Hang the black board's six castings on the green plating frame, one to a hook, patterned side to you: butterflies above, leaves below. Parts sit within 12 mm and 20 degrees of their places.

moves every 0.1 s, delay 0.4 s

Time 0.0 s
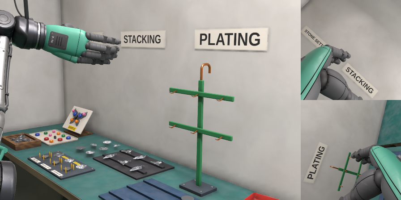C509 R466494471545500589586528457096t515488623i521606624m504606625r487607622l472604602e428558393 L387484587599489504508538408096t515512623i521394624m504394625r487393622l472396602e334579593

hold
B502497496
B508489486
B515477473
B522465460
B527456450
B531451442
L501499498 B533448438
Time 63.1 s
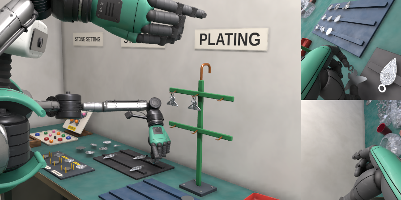C509 R509482402576500565562527427073t515488623i516604624m505547590r489544593l477550599e420536344 L504610570500600500482500598026t516481607i517425608m506455564r490457557l479459552e425557571

R509501508t500505501 L493496493501496498500
R517503517501499500500i500494501 L486492486501492497500
R523507527502495502500t500507501i500495501 L484488483501487496500
R527512533504491504500t500508500i500494500 L487487482501483496500
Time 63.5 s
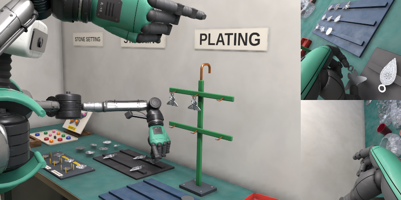C509 R509482402576500565562527427072t515488623i515605624m506543577r490540569l478539562e420536344 L504610570500600500482500598026t516481607i516425608m506455563r490457556l478458551e425557571

R527520536506488506500t500509500i500495500 L490487481500481495500
R525526538506487506500t500507499i500494500 L493487481500481495500e468495513
R519530538506486507500t500507499i500495500 L495487482500481494500e472491511
R515533538506485508500i500493500 L496486483499482494500
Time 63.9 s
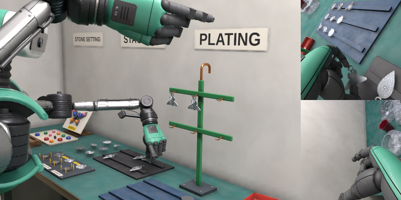C509 R516484411573500568565530430061t515494624i515597626m506543574r490540566l478539560e430531344 L499607564504600502468499595026t516481607i516425608m506455563r490457556l478458551e409557581

R511536538506484509500t500504500 L497487483498482494500
R508537537505484509500t500506500i500493500 L500487484499481494500
R505538535505484509500t500510500 L501488484499481494500
R503539534504484509500t500511500i500493500 L502487484498482494500
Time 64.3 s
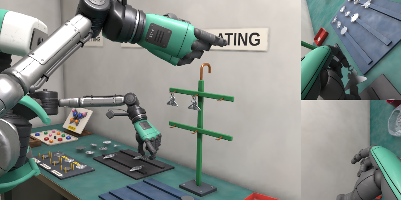C509 R525494426560500580573541445048t515504624i515591625m506543574r490540566l478539560e439532344 L497602557510599505446502584026t516481607i516425608m506455563r490457556l478458551e399555585

R502539533503484510500t500510500i500490500 L502488485497482494500
R501539532503484511500t500501500i500495500 L503488485497482494500
R499540532502484511500t500512498i501485498m500500498r500501498l501500498 L504488486497482494500
R498540531502484510500t500501500i500497500m500501500r500501500l501500500 L505488486497481493500
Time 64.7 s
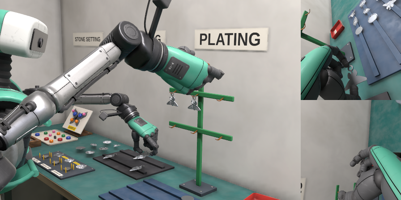C509 R529512444537500593577556469034t515514624i515582625m506543574r490540566l478539560e447534346 L497596549519598508423510563026t516481607i516425608m506455563r490457556l478458551e391552587

R497541531501484510500t500503500i500496500r500500501 L505488485497481493500
R496541532500484510500t500501501i499499501l500500501 L506488485496482493500
R494542532500484510500t501509498i501490498m500500499r500500499l500500499 L507488485496482493500
R493543532499485510500t500501500i500499500m500500501r499500500l500499500 L507488486496482493500
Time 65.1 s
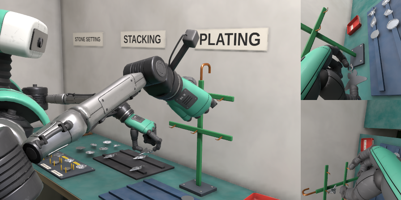C509 R528527457517500599573567487022t515521624i516572625m506543573r490540566l479539559e454536348 L499591544524597509412518544026t516481607i516425608m506455563r490457556l478458551e390552587

R492543532498485510500t500505499i500495499m500499500l500499500 L508488485495482492500
R491542532498486509500t499498501i499504501m500500501l500500501 L508488484495482492500e525505491
R491541531498487509500 L508488483495483493500
R490538530498489507500r501500500e522519523 L509488482494483493500
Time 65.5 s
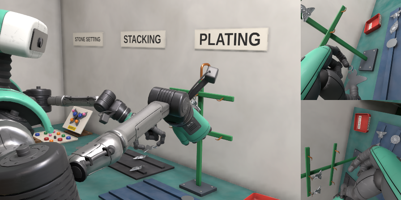C509 R525547473490499599561579507011t516528623i516564624m506544573r490540566l479539559e469544355 L502585537532594513406530514026t516481607i516425608m506455563r490457556l478458551e397555586

R490533527498492505500 L510490481494483493500
R491526523498496503500t500499500 L511489480495484493500
R492519518499498501500 L510491481497490495500
R493511514 L508494483499496498500
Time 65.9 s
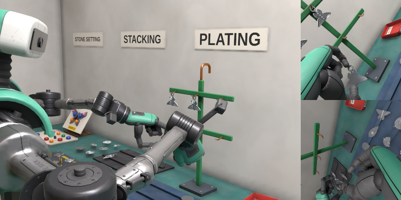C509 R521565486470499595548586516013t515527624i515567625m506544574r490540566l479539560e480554365 L506580530539591515410541488026t516481607i516425608m506455563r490457556l478458551e408558581

R496505508 L504497490
L501499496
R500500500
Lt501483494
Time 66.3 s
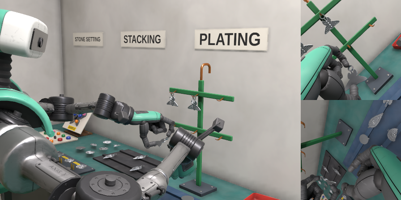C509 R517575495464500593544588517014t515526624i515568625m506544574r490540566l479539560e484558370 L510577523543588517417547469026t516481607i516425608m506455563r490457556l478458551e418560575

R500499501
R498497509
R496495518499501501500
R495494525499501502500
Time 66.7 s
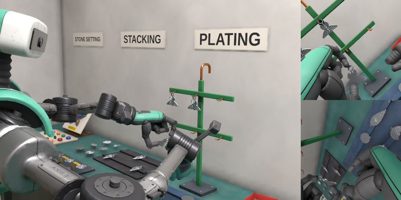C509 R516576497464500593544588517015t515526624i515568625m506544574r491540566l479539560e485559372 L512576520544588517418547468026t516481607i516425608m506455563r490457556l478458551e421560573

R494495527
R493496525
R494497522
R495498517
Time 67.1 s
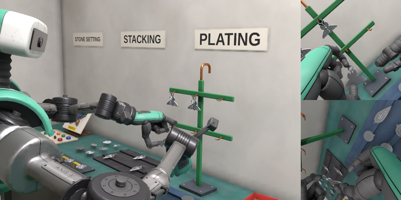C509 R515575504464500593543589516015t515526624i515568625m506544574r491540566l479539560e488560377 L512576520544588517417547469026t515481607i516425608m506455563r490457556l478458551e421560573

R495499512
R497499506
hold
hold
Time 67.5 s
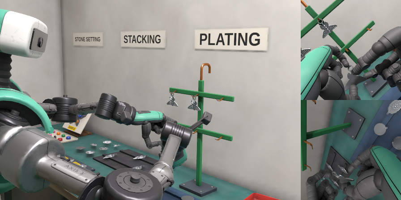C509 R513574513464500593542589516015t515526624i515568625m506544574r491540566l479539560e492562384 L512576520544588517417547469026t515481607i516425608m506455563r490457556l478458551e421560573

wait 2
Rt500505500i500495500
hold
Ri500495500
Rt500504500i500495500
Rt500504500i501495500
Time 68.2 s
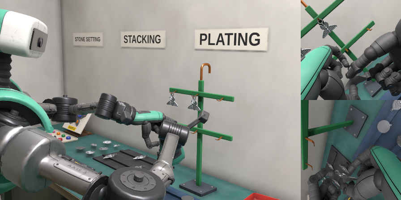C509 R512573515465500594542589516014t515526624i515567625m506544574r491540566l479539560e493562385 L512576520544588517417547469026t515481607i516425608m506455563r490457556l478458551e421560573

Rt500504500i501494500
Rt500504500i501494500
Rt499504500i500495500
Rt499504500i500494500
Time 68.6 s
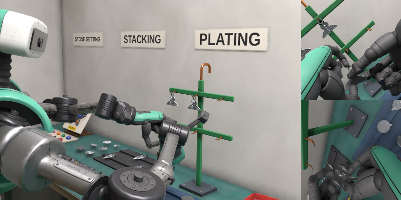C509 R512573515465500594542589516005t515532624i515561626m506544574r491540566l479539560e493562385 L512576520544588517417547469026t515481607i516425608m506455563r490457556l478458551e421560573

Rt500504500i500499500
Rt500505500
Rt501501499i501496499
Rt501505498i501492498m500500499r500500499l500500499
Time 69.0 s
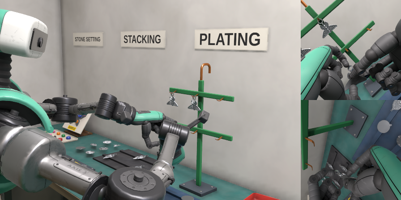C509 R512574515465500594542589516000t515537624i516555626m506544574r491540566l479539560e493562385 L512576520544588517417547469025t515481607i516425608m506455563r490457556l478458551e421560573

Rt501510496i502488496m500500497r500500497l500500497
Rt501512496i502486495l501500497
Rm500500497r500500497
Rm500500497r500500497l501501497
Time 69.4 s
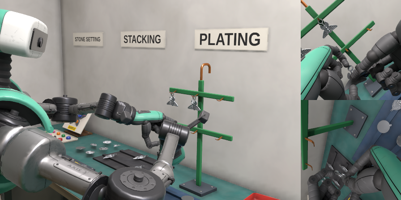C509 R512574515465500594542589516000t515539625i517553626m506544574r491540566l479539560e492562385 L512576520544588517417547469025t515481607i516425608m506455563r490457556l478458551e421560573

Rm500500497
R499498500m500500497r499500497l500500498
Rm500500497r499500497l500500498
hold
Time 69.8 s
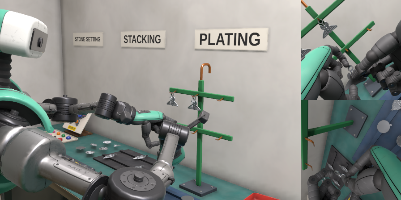C509 R512574515465500594542589516000t515539624i517552626m506544571r491540563l479539557e493562385 L512576520544588517417547469025t515481607i516425608m506455563r490457556l478458551e421560573

Rm500500497r500501498l500501498
Lt502487496i502513496
Lt501496499i501505499
Rm500501498r500501499l500501499 Lt500501500i500499500
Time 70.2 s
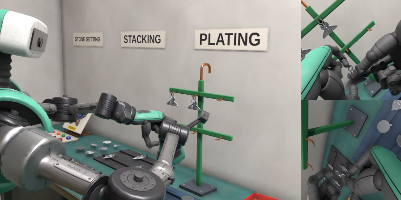C509 R512573515465500594542589516000t515539624i517552626m506544567r490540560l479540554e493562385 L511576520544588517417547469025t515481607i516425608m506455563r490457556l478458551e421560573

Lt499502501
Lt498503501i499496500
Ri502488496r500501499 Lt499503502i500497500
R500500500 Li500497500
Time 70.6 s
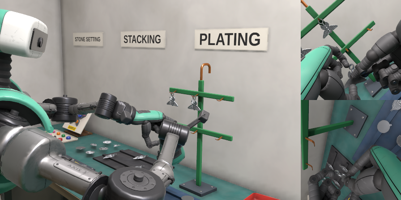C509 R512573515465500594542589516000t515539624i517551626m506544564r490541557l478541552e492562385 L511576521544588517417547468024t515480607i516426608m506455563r490457556l478458551e421560573

Lt501501500
hold
L498497501t501500499m500501504r500502503l500501501
L496494502t501501499m500502507r500502506l501502505
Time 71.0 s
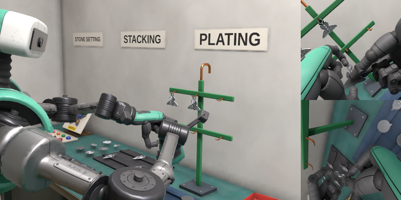C509 R512573515465500594542589516000t515539624i517551625m506545563r490542556l478542551e493562385 L512576520544588517417547468030t514483608i516422608m506455563r490457556l478458551e421560573

L494491503m500501507r500502506l500502504
L492489503i500501500m500500506r500500503l501502506
L490486505m500499504r500500502
L488485507500501500500m500499503r500500504l501500504
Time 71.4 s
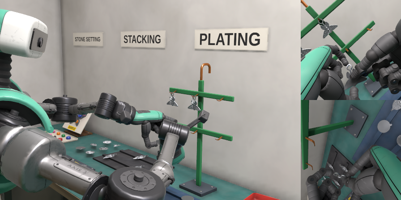C509 R512573515465500594542589516000t514539624i517551625m506545563r490542556l478542551e493562385 L511575521544588517417547469030t515484608i516421608m506457567r490459559l478459553e421560574

L484495516502505503500t500499500r500500502l500500502e477492516
L482508525504510507500t501500500m500500501r500500502e462492522
L481513531504514509500t500498500i500502500m500501500
L481512533504516510500t500499499
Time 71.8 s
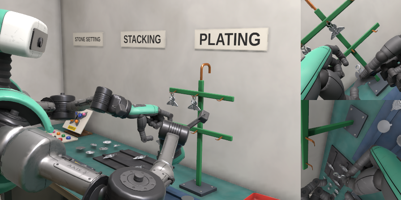C509 R512573515465500594542589516000t514539624i517551625m506545563r490542556l478542551e493562386 L507570522544588517417547469031t516484607i516422608m506457573r490460563l479461558e419558575

L482512532504517510500t500498499
L484511531504517510500i500501500
L484510531503517509500m500499500
L484510530503517509500
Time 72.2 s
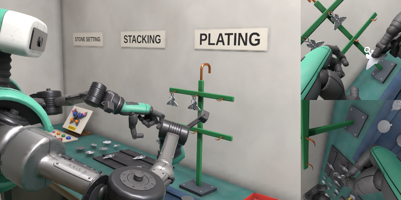C509 R512573515465500594542589516000t514539624i517551625m506545563r490542556l478542551e492562386 L498574535536592515408538488028t516483607i516423608m506457574r490460566l479461560e399555585

L485510530503517509500t500498500i500503499l500500499
L485510530502518509500t500499500i500502499l501500500
L485510531501518509500t500499500i500502499
Rt503512496i502489496r499501499 L485510531501518509500i500501500
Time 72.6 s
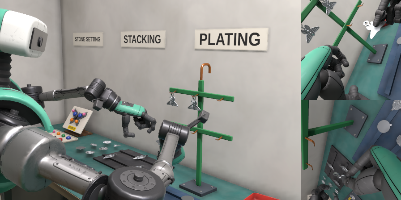C509 R512573515465500594542589516000t514539624i517551625m506545563r490542556l478542551e492562385 L491579548526596512404524513027t516482606i516424608m506456574r490460566l479461560e382551588

L484511532501518509500t500499500i500502500
L483512532500518509500i500500501
L482512535499518509500t500499500i500501500
L481513538499517508500i500499500
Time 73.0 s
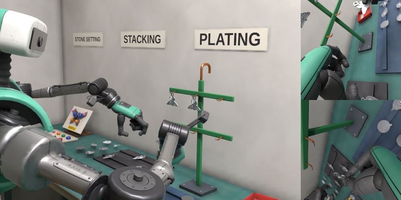C509 R512573515465500594542589516000t515539624i517551625m506545563r490542556l478542551e492562385 L484583561516598508408511538024t516480606i517427607m506456574r490460566l479461560e374549588

L479515541500512505500t501500500
L477517545e487498499
L476517546e486496499
L476517544500500500500
